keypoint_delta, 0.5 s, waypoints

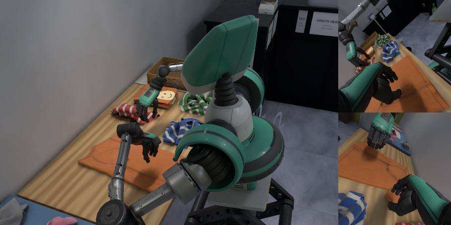R -109 864 1288, 0 100 0, -72 0 -70, 26, tips 15 26 125, 21 68 126, 4 68 125, -13 69 122, -27 70 110. L -96 875 1026, 0 100 1, -46 1 -89, 27, tips 15 -26 124, 21 -67 125, 4 -68 125, -13 -69 122, -27 -70 109. Base. Camera 978, -1 55 84, 100 3 0

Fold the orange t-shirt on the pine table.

R415553532508501498492501504t500500500i500500500m500500500r500500500l500500500 L625544582497499495502499502t500500500i500500499m500500500r500500500l500500500 B500500500
